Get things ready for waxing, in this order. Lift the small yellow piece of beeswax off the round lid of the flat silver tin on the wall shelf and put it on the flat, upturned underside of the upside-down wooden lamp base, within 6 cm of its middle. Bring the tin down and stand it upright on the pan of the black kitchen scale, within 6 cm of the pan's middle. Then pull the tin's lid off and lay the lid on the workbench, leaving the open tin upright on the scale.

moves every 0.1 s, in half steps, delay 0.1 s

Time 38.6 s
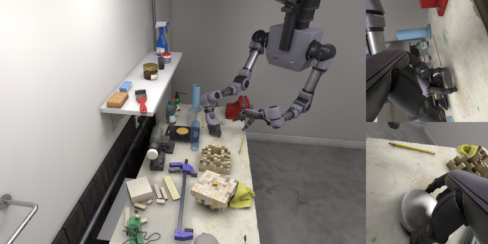C532 R556735597500600499537499407054t515501624i525595626m505545563r488543556l472540551e606677668 L591713589421553469542509410066t515508624i525399626m505457574r489460566l473462559e701697625

R502500500
Rt501500500i500501500
R500498500t501500500i500501500
R500486500t500497500i500502500
R500474500t500492499i501506499m500499503r500499503l500499502
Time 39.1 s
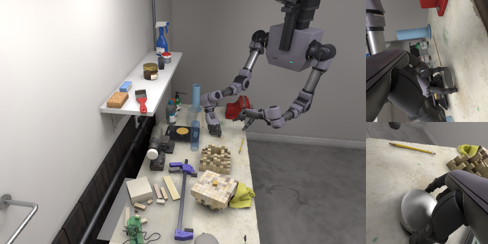C532 R556734598500600500538500407058t516498624i525598626m505545563r488543556l472540551e606678668 L592713589421553469542509410066t515508624i525399626m505457574r489460566l473462559e701697625

R500462500t500491499i501507499m500499507r500498506l501498505
R500452500i501504500m500498507r500498506l501497506
R504438500t500498500m500500506r500499506l500498505
R508426503i500498501m500500505l500500504
R514420507r500500503l500500502
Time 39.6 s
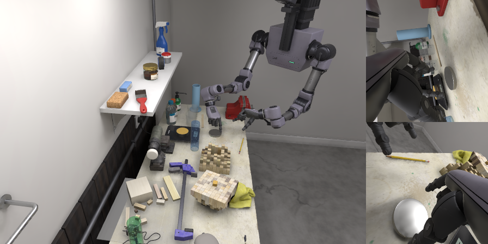C532 R557720598499600499537500407069t515490623i526604625m505543572r489540564l473537558e608678668 L592713589421553469542509410066t515508624i525399626m505457574r489460566l473462559e701697625

R517420509
R515436511l500500501
R511452509
R506478506
R502492502
